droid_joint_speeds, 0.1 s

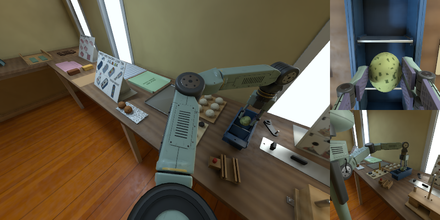R joints -2 108 91 78 73 93 -41, 693 -361 108, 0 0 -100, -57 -82 0, 44. Torso joints 618. Base. Camera 238 12 533, 73 10 -68, 14 -99 0

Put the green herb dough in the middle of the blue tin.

[-0.04, -0.17, 0.13, 0.15, 0.14, -0.19, -0.07, 0.65, 0.000, 0.000, 0.000, 0.00]
